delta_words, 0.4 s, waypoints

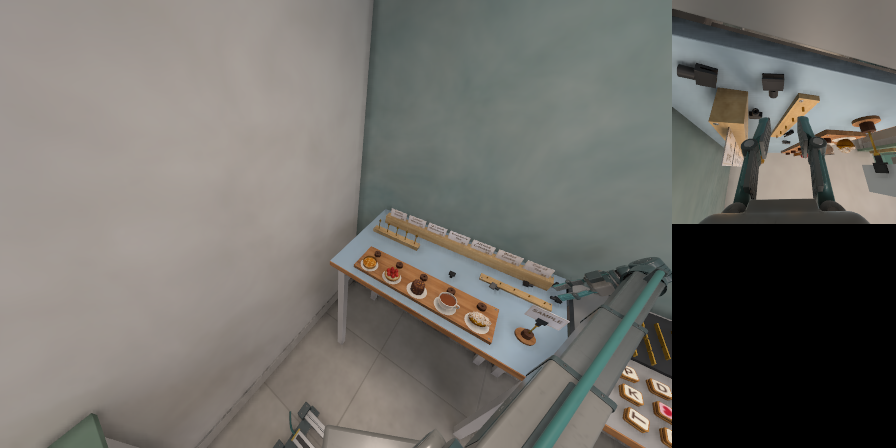R 859 732 507, -57 79 21, -35 0 -94, 34. Base. Camera 795, 0 62 78, 100 0 0

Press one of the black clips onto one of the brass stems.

R right 21 down 16 away 3 tipaway 1 cw 5 tipleft 2 B500500500
